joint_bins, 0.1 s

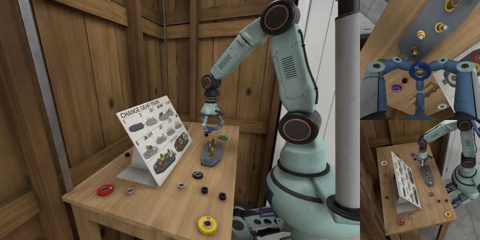R joints 23 0 124 7 45 -42, 317 -135 93, 0 0 -100, 97 26 0, 39, tips 0 -27 132, 23 14 132, -25 14 132. Torso joints 155. Base. Camera 175 704 404, 33 -90 -29, -94 -34 -2

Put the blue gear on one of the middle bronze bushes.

128 128 128 128 128 128 43 128 128 128 128 128 128 128 128 128 128 127 139 128
